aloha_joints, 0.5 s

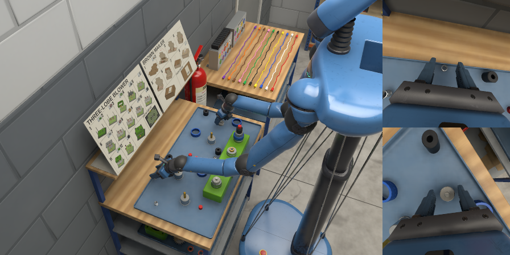R joints 2 7 81 -9 -69 -154, 542 -262 36, 31 -15 -94, -44 -90 0, 55. L joints 6 21 56 11 -33 165, 702 257 65, 71 -3 -71, -5 -100 0, 51. Torso joints 809. Base. Camera 41 1214 1557, 30 -63 -71, -91 -41 -2
[0.105, 0.368, 0.984, 0.195, -0.582, 2.872, 0.54, 0.031, 0.114, 1.414, -0.152, -1.212, -2.683, 0.59, 0.809, 0.000, 0.000, 0.000]

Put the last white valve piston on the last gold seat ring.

[0.105, 0.369, 0.983, 0.196, -0.582, 2.872, 0.54, 0.031, 0.120, 1.361, -0.155, -1.165, -2.675, 0.59, 0.809, 0.000, 0.000, 0.000]
